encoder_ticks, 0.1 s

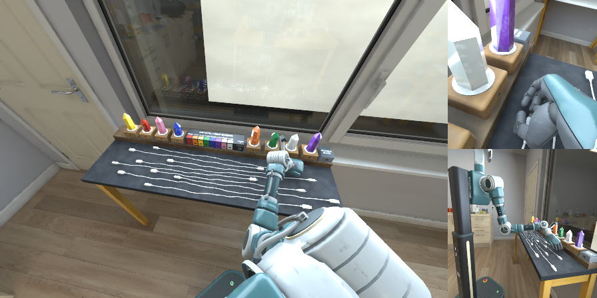R joints 12 3 54 91 -42 -70 92, 324 -607 11, 33 -32 -89, -71 -71 -1, 1, tips 18 35 106, 18 59 108, 6 43 74, -10 41 66, -21 39 60. Torso joints 774. Base. Head -35 48. Camera 117 -49 694, 55 -38 -75, -57 -82 0
2180,2078,2668,3082,1574,1256,3099,1,18,35,106,18,59,108,6,43,74,-10,41,66,-21,39,60,774,0,0,2048,1651,2595

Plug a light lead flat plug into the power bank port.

2178,2076,2669,3072,1571,1266,3107,1,18,35,106,18,59,108,6,43,74,-10,41,66,-21,39,60,774,0,0,2048,1651,2594
